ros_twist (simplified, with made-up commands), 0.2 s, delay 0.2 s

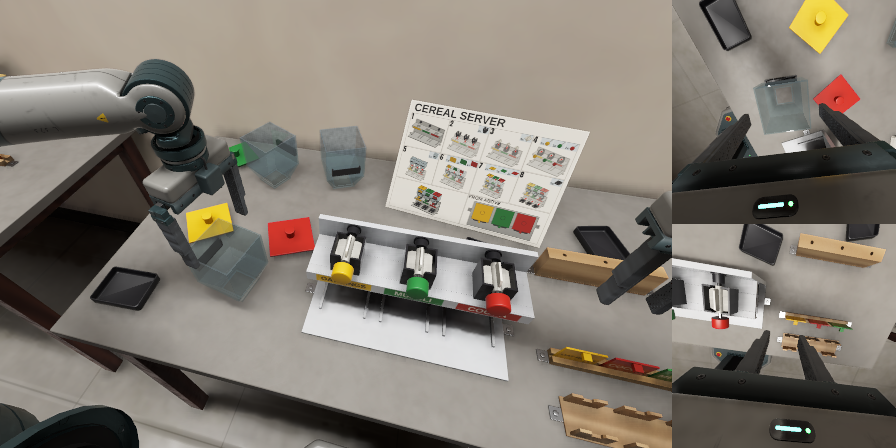R 441 -320 239, 0 1 -100, 2 -100 -1, 52. L 449 322 182, 0 0 -100, 98 -20 0, 128. Base. Camera 130 19 637, 64 16 -75, 24 -97 0

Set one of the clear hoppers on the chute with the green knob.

right_twist: {linear: {x: 0.000, y: 0.000, z: 0.000}, angular: {x: 0.00, y: 0.00, z: 0.00}}
right_gripper: {position: 0.052}
left_twist: {linear: {x: 0.002, y: 0.000, z: -0.001}, angular: {x: 0.00, y: 0.00, z: 0.00}}
left_gripper: {position: 0.128}
cmd_vel: {linear: {x: 0.000, y: 0.000}, angular: {z: 0.00}}
